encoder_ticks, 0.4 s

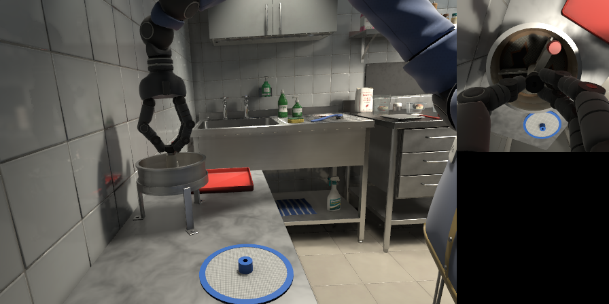R joints 144 6 -138 98 -44 48 -48, 758 7 1020, 0 0 -100, -69 -72 0, 16, tips 0 -21 176, 15 18 178, -15 18 178. Torso joints 487. Camera 345 583 1147, 39 -89 -22, -92 -39 -5
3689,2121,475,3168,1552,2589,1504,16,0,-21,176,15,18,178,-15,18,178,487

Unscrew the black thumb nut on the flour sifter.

3736,2075,390,3182,1695,2616,1003,2,0,-3,168,15,5,172,-15,5,173,487
